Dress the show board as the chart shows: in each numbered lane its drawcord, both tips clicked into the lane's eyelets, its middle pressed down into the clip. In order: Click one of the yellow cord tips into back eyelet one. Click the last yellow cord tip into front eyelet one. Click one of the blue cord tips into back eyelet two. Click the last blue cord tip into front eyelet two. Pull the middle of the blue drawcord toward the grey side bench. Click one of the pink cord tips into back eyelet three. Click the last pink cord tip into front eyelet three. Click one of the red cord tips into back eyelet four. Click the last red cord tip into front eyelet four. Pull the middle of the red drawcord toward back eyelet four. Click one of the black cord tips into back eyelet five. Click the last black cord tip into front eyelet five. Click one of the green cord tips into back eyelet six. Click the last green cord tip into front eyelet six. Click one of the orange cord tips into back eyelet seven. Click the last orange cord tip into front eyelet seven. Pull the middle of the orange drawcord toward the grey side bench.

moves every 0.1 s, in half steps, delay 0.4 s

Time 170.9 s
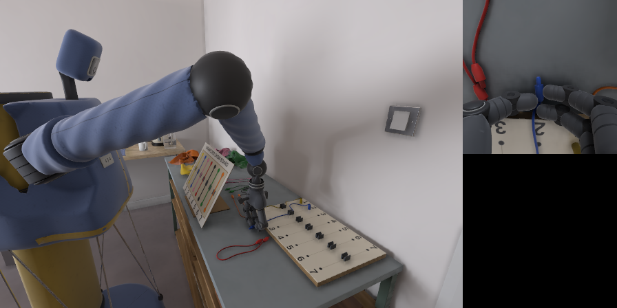C517 R522642441500600500464500593001t500486658i515513660m485506659e491500351

R500470502e494484501
R500482502
hold
hold
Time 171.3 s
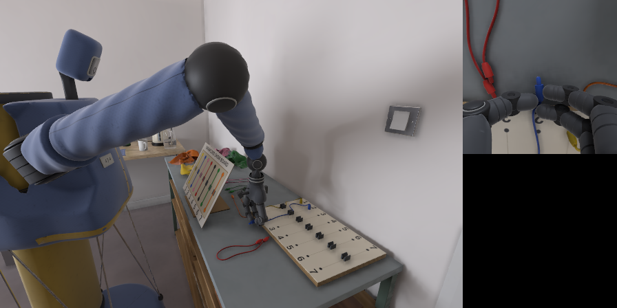C517 R522635441501600500464500593001t500486658i515513660m485506659e489496350

hold
hold
hold
hold
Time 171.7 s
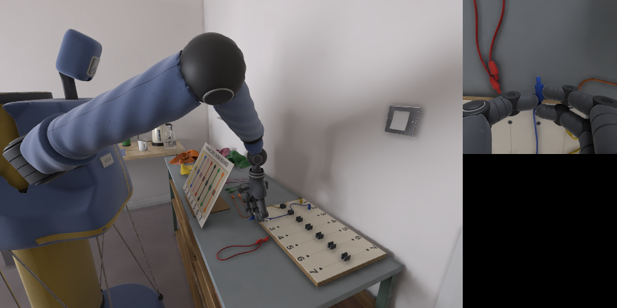C517 R522631441500600500464500593001t500486658i515513660m485506659e488493350

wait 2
R496494507500492498500
R495488513501482496500
R493482519504470493500m500499500
R492480525507460489500
R493476531509452488500t500502499i500498499e488486489
R496476536511446486500e487486485
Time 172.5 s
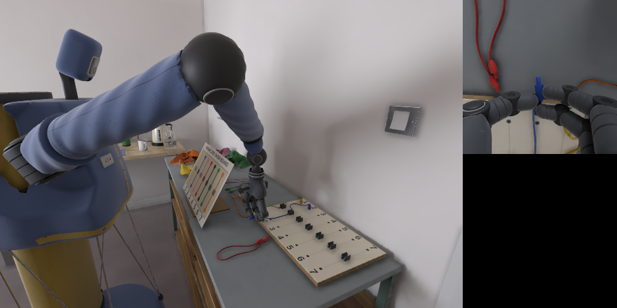C517 R522631442501600500460500592001t500486658i515513660m485506659e488493350

R501480539514442485500e489498471
R507488541518442484500e491516459
R513494542524442485500e493530451
R515498543526442488500
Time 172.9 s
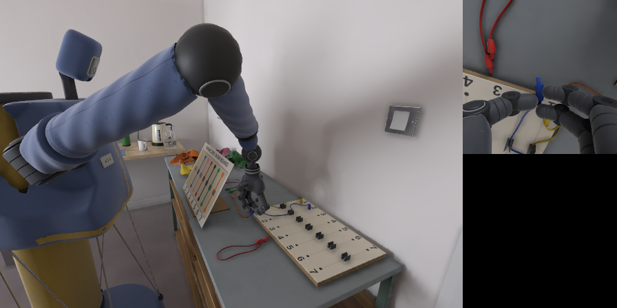C517 R521627447508599507435500576001t500486658i515513660m485505659e486490349

R517500541527444490500
R517502539529446492500
R521504524528450496500e499554452
R521506505527452498500e497550454
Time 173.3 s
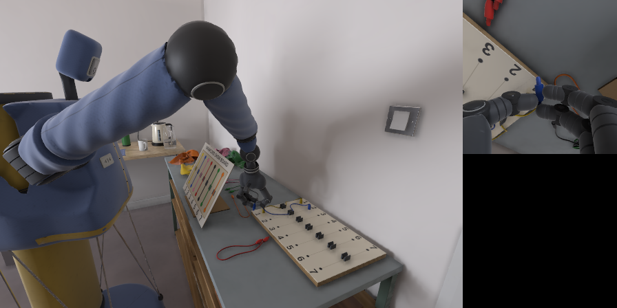C517 R523625456511596525409500542001t500486658i515513660m485505659e484491343

R526510486529454501500e495566443
R527514472530454503500e495588435
R527516465528458505500e499584452
R523514471523464506500e505556481
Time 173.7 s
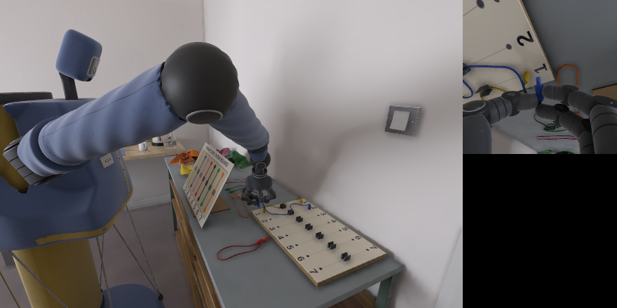C517 R527626463502590544400500504001t500486658i515513660m485505659e484500335

R515508481517474506500e507530498
R509504490511484505500
R503500495506492501500
hold
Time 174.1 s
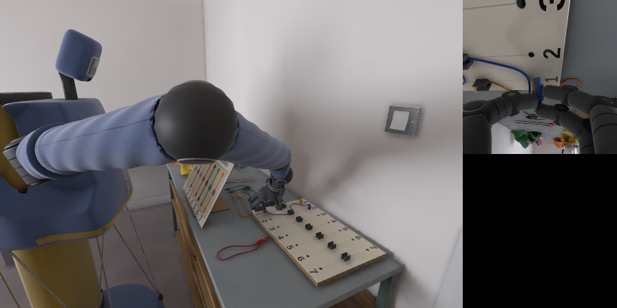C517 R532629458483579559404500472001t500486658i515513660m485505659e483513325

hold
R498498501
hold
hold
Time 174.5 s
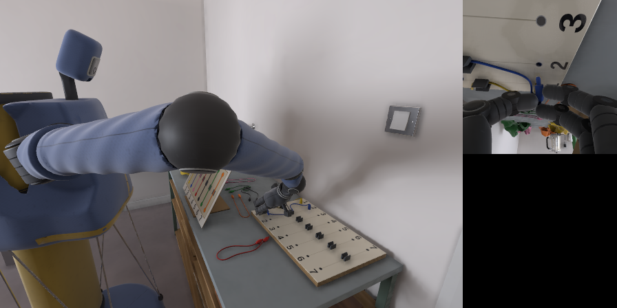C517 R534629456475574562407500462001t500486658i515513660m485505659e484517325

R498500500503500503500
R498502500507500504500
R499504498511500505500
R499504498512500503500
R499506498511500505500
R498504500511500505500
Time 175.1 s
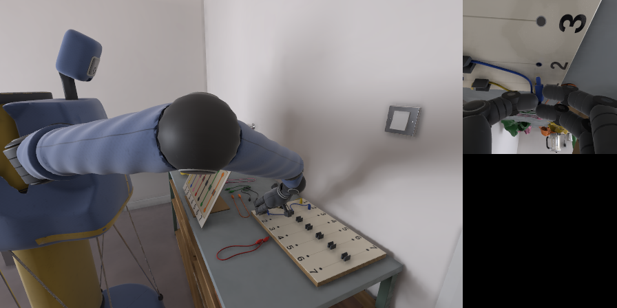C517 R534630455474574563407500462001t500486658i515513660m485505659e484518324

R500506498
R501508496506500501500
R503508495
R501508494
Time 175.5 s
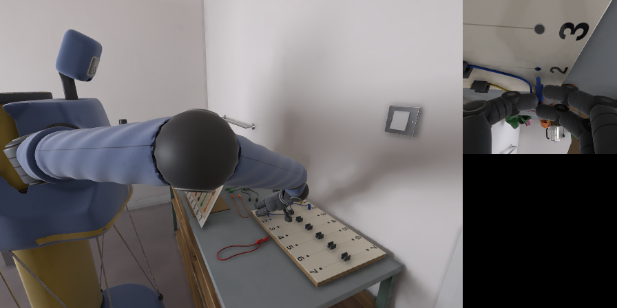C517 R534631455472568568407500462001t500486658i515513660m485505659e483523321

hold
hold
R500498502
Rt500502500
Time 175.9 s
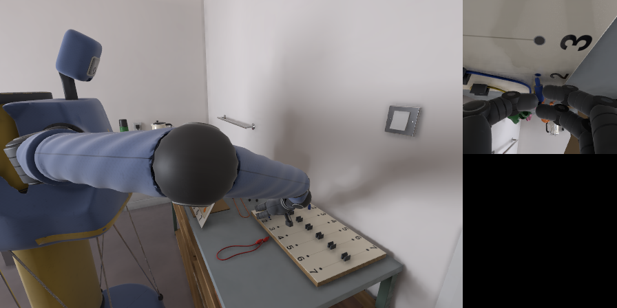C517 R535633454471564571408500462000t500486658i515513660m485505659e483527319

hold
hold
R495492503t500502499
R495488503
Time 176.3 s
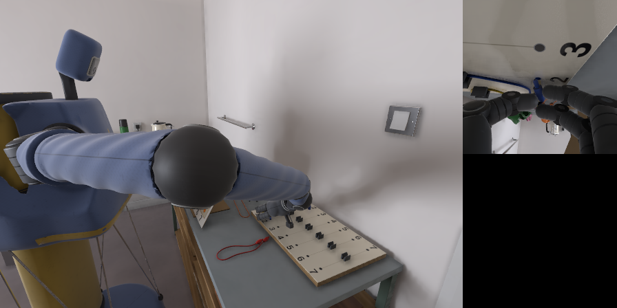C517 R535634453471564571408500462000t500486658i515513660m485505659e483528319

R495488503
R495490503
R495492503
hold
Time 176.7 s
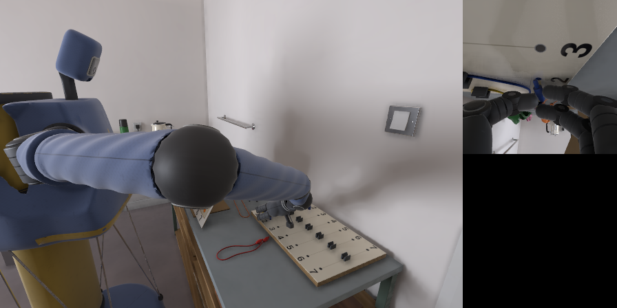C517 R535633454471564571407500462000t500486659i515513660m485505659e483528319

hold
hold
R498498501500502502500
R496498501499504504500
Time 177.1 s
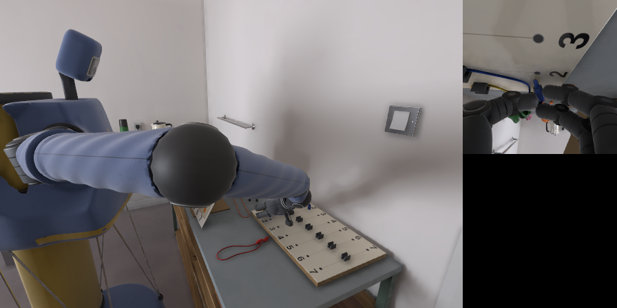C517 R534632454471564571407500462000t500486659i515513660m485505659e483527319

R494498501499504506500
R496498501499504506500
R499502498501504504500
R501506496
R503506495500502502500
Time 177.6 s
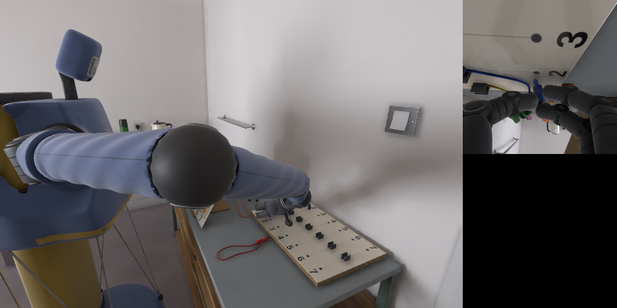C517 R534632454471564571407499463000t500486659i515513660m485505659e483527318

R505504497
R500502498
hold
R498498501
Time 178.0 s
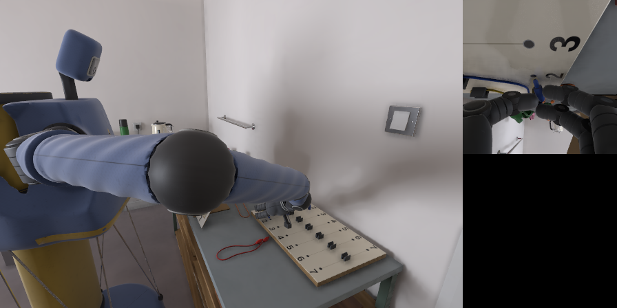C517 R534633453471563572406496466000t500486659i515513660m485505659e482529317

hold
hold
R500496498500500498500
R503496495500502498500
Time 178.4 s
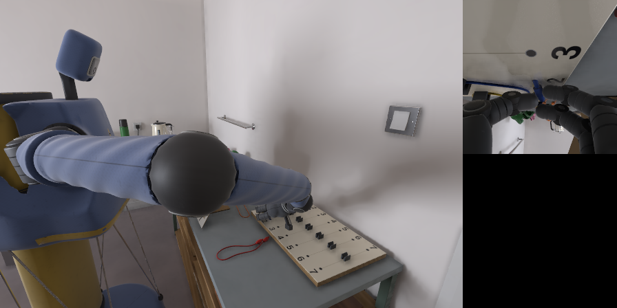C517 R535634452471563572406495466000t500486659i515513660m485505659e482530317

R504496493500504498500
R504498493499504496500
R506498491499504496500
R506498491
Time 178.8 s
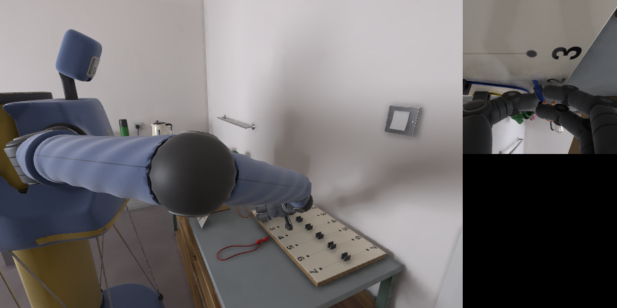C517 R535634452471563572406495466000t500486659i515513660m485505659e482530317

R507498489500504498500
R509498490499504496500
R509500488499504496500i500497499m500499500
R507502489499504498500i500496498m500499500e498496500
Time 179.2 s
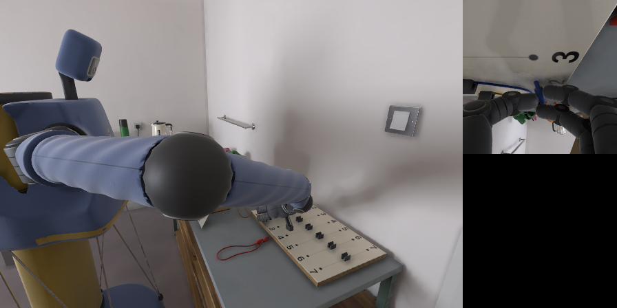C517 R536633451474564573405497468000t500486659i515513660m485505660e481530315

R503504495493502496500e502486507
R500508500485500494500
R497512503482500496500
R498512501481500495500
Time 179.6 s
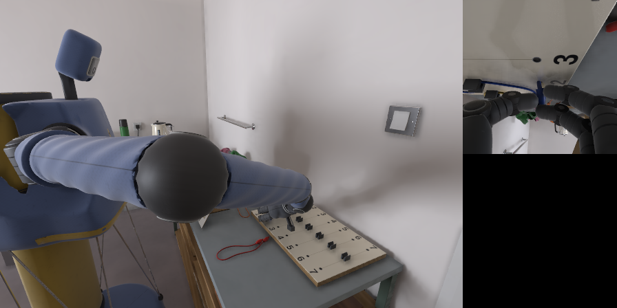C517 R538633449477564573404500471000t500486659i515514661m485504658e480529313

R498514501481500495500
R498516500481500495500
R498520500484502496500
R498524500488500497500
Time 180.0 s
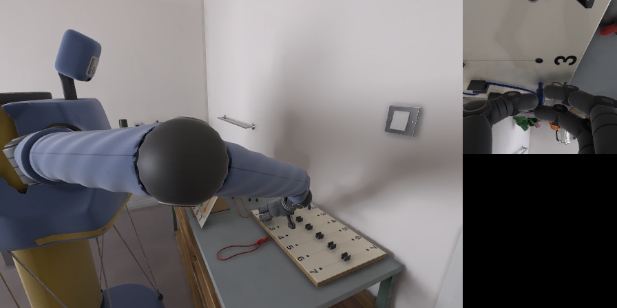C517 R539633448480570568404501471000t500486659i515514661m485502656e480524316

R499526498492498500500
R498520501494494501500t500502499e513514515
R494512501496488499500e512520511
R492512500498484500500e513516515
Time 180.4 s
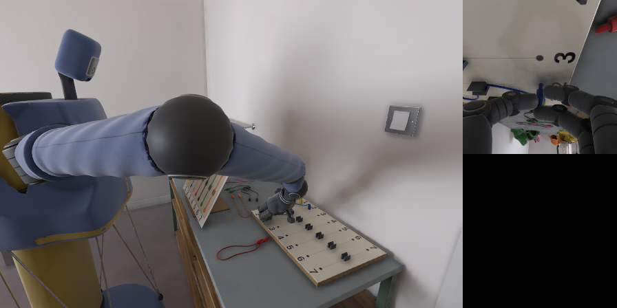C517 R539633448483578560404501471000t500486658i515513660m485502655e482518321

R493512503500488500500
R493512503
hold
R494512501498500501500
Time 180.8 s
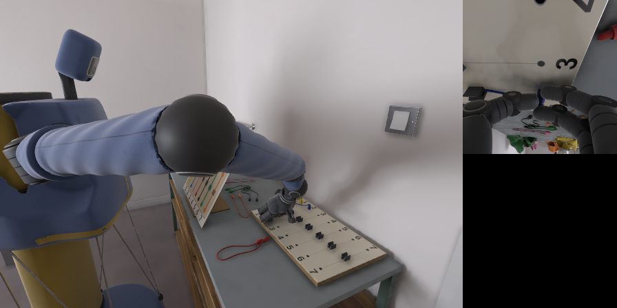C517 R539635448481581556406500467000t500487658i515510659m485501655e484518324

hold
hold
R493508503t500499500i500503501m500508506
R493502503t500494501i500508501m500516506
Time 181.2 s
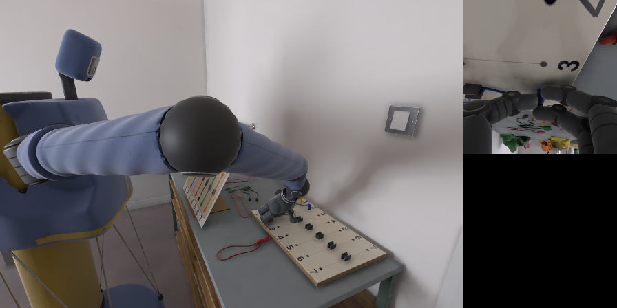C517 R539635448478581555407501462000t500486658i515510659m485501654e485518325

R493498503t500491501i500512501m500519506
R496492501t500491500m500517505
R496476501t500495500m500519505
R498462501498498500500m500518504
R511452507491494496500m500506501
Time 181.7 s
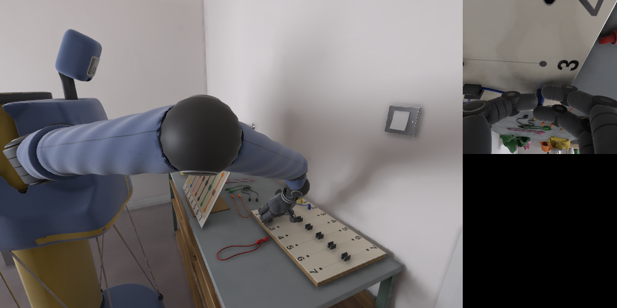C517 R539635448478581555407500462001t500484658i515513660m485503655e485518325

R523454514481490491500m500498500
R538468521474486488500
R549486526467482484500e536442624
R563492529458478478500e543462646
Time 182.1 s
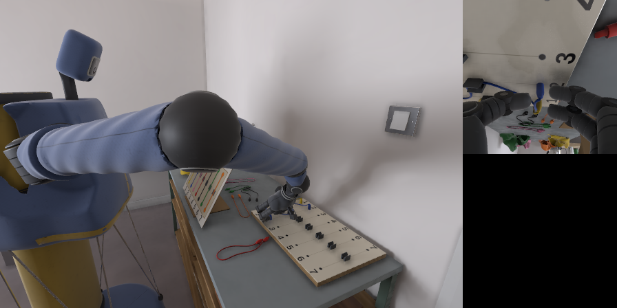C517 R538631448478581554407500462025t500476659i515522660m485525660e484516325

R569492531453474472500e543480654
R563492529457476473500e535488646
R551492527463480475500e520480630
R537494517472486479500
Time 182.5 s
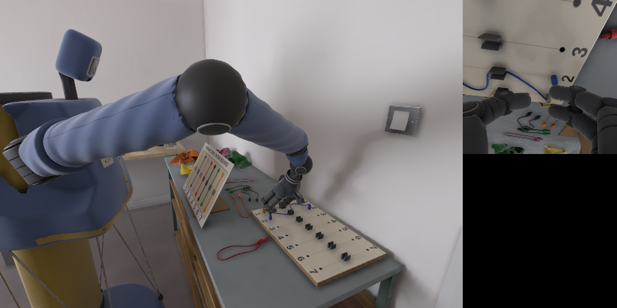C517 R546625451480590538412500453024t500476659i515522660m485523660e489504342

R524494512481490485500
R511498507490494491500
R503498503495498497500
R500498502
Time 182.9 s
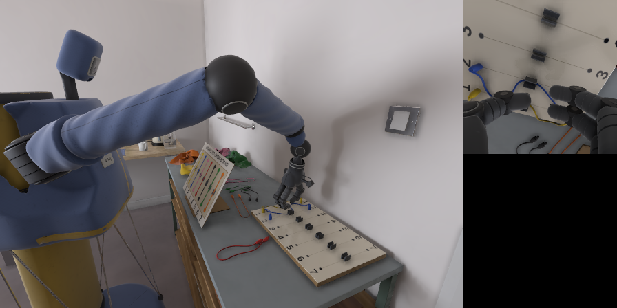C517 R560625455493599509420500439024t500476659i515522660m485523660e495499370

hold
R498502501
R498514501
R498530501
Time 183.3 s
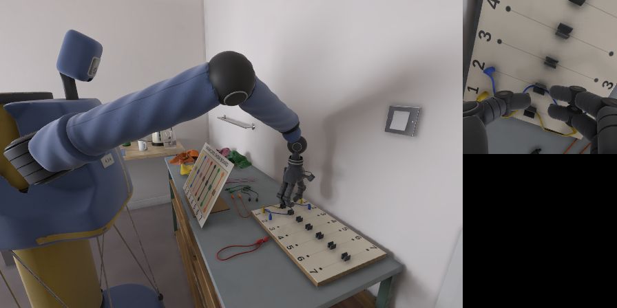C517 R564624457500600500424500435024t500476659i515522660m485523660e495496379

R498540501
R500542502
R500534502
R498526501e511536496
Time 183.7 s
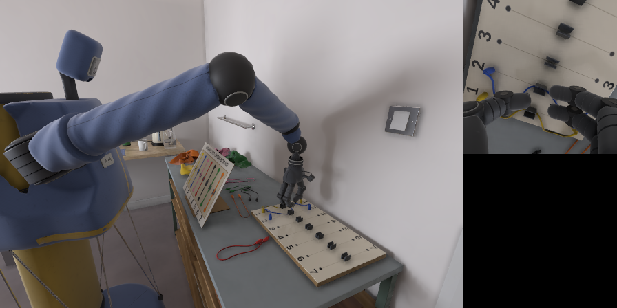C517 R564626457500600500424500435024t500476659i515522660m485523660e496497379

R498518501e511538490
R498514500e510536492
R496508501
R497500503
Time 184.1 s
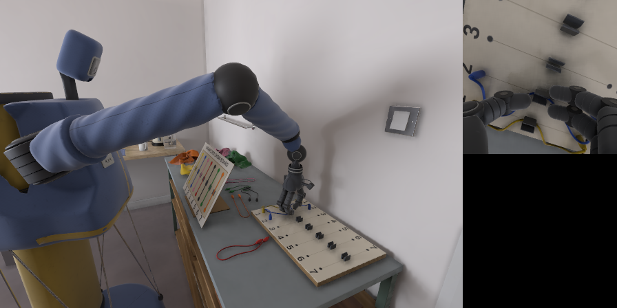C517 R564634457499600500424500435024t500476659i515522660m485523660e498502380

hold
hold
R498482501t500501500i500499500m500499500
R498462501t500502499i500498499m500498499
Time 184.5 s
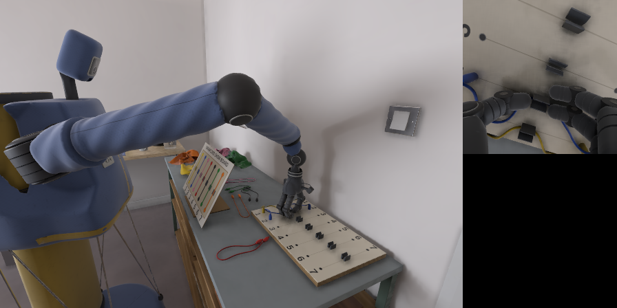C517 R564638457500600500424500436024t500476659i515522660m485523660e499508378

R498440501t500501500i500499500m500499500
R495428505500502500500
R488428516500508500500
R481434528498516500500
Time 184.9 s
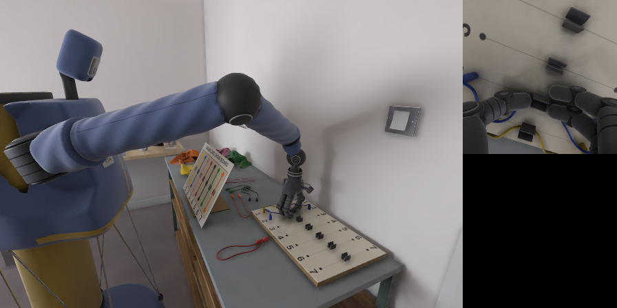C517 R564637457500600500424500435023t500476659i515522660m485522660e499507378

R471454543498524500500
R464472557500532500500
R455486569500540500500
R446492580500546502500e508512545
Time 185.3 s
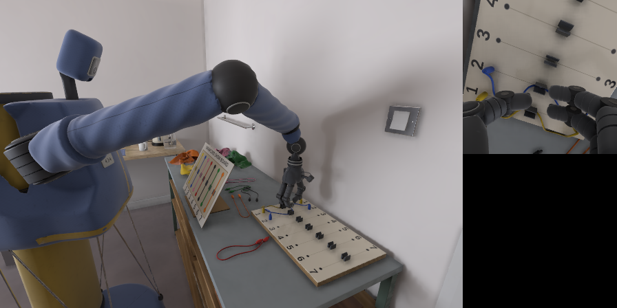C517 R563624458500600501422500437022t500477659i515521660m485522660e496500377

R439494592500552502500e508514553
R432494603500558500500e502498568
R429496607500562500500e501498574
R429494607500562500500e500504576
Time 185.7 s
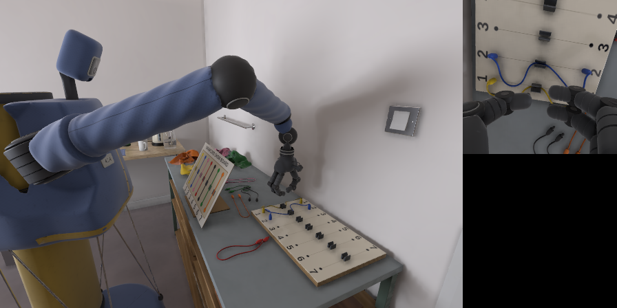C517 R556617469501600500410501457022t500477659i515521660m485522660e496499381

R429496607500562500500e495500581
R429496607500562500500e493502583
R429494607502562500500e487494587
R429496607502562500500e486498583
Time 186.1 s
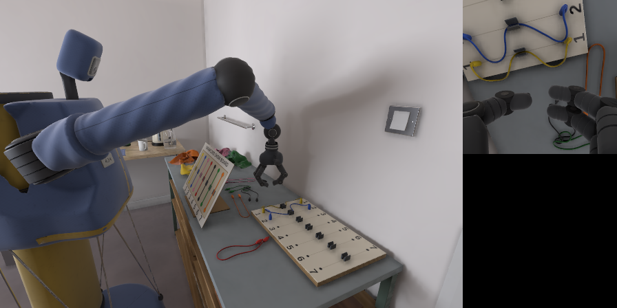C517 R542616490500600500400500497022t500477659i515521660m485522660e497498394

R429494607502562500500e488510586
R429494607500564500500e480504592
R429494607500564500500e478506593
R429494607502560500500e481520590
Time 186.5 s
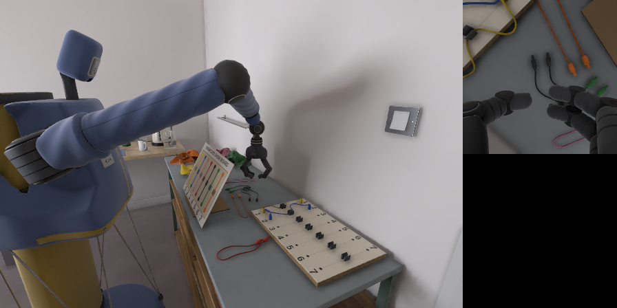C517 R528616512500600499409500541022t500477659i515521660m485522660e495497412

R434496597502556500500e476514585
R440498587500552500500e470506581
R449502576500546498500e475512570
R456514564502538500500e484526558
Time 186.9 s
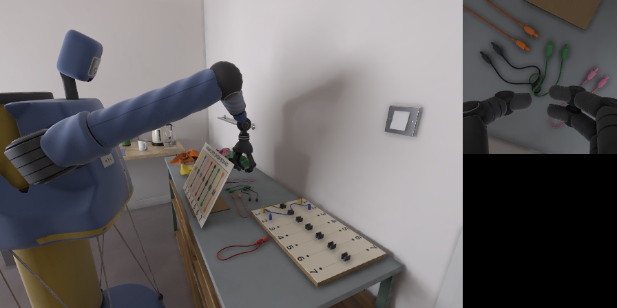C517 R513615534500600499437501578022t500477659i515521660m485522660e490496431

R466532547502528500500e494540544
R475544535502520500500
R485544519500512498500
R494532507500506498500
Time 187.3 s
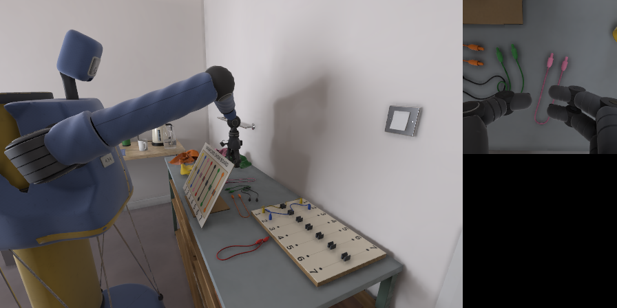C517 R501615553500600499471501596022t500477659i515521660m485522660e484498448

R496516501
hold
hold
hold
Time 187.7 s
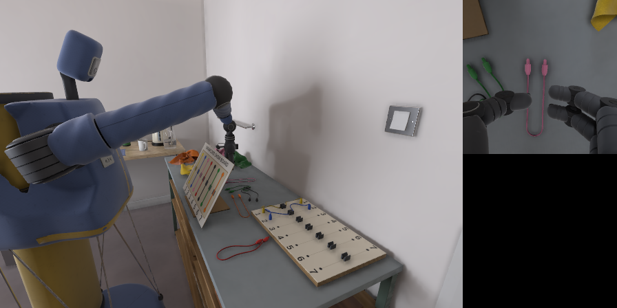C517 R495624561500600499487501599022t500477659i515521660m485522660e483506456

hold
hold
R499498498
hold
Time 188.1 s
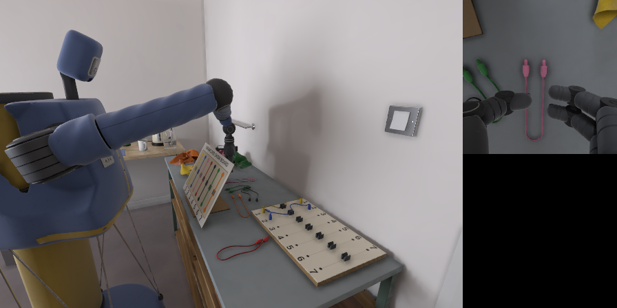C517 R495626561500600500487500599022t500477659i515521660m485522660e484508456

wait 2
R496514501500498500500
R491532504500496500500
R488552505500496500500
R488560507500496500500
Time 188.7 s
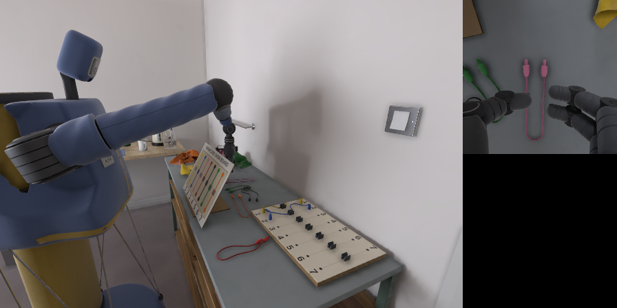C517 R495626561500600500487500599022t500477659i515521660m485522660e484508456

R490556506e503538513
R493544503e502528509
R492530498e503522503
R488520499e502514500
